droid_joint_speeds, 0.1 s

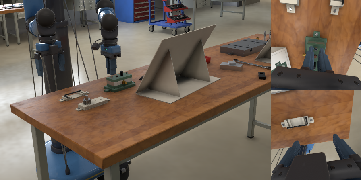R joints 21 -1 112 0 -111 -21, 400 -337 131, 0 0 -100, 0 -100 0, 94. L joints -36 26 67 0 -93 120, 495 -86 89, 0 0 -100, -99 11 0, 16. Torso joints 816. Base. Camera 1734 -1095 571, -69 64 -34, 69 73 -3

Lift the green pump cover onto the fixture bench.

[-0.01, 0.00, 0.00, 0.00, 0.00, 0.00, 0.00, 0.10, -0.12, 0.25, 0.00, -0.13, 0.03, 0.41, 0.000, 0.000, 0.000, 0.00]
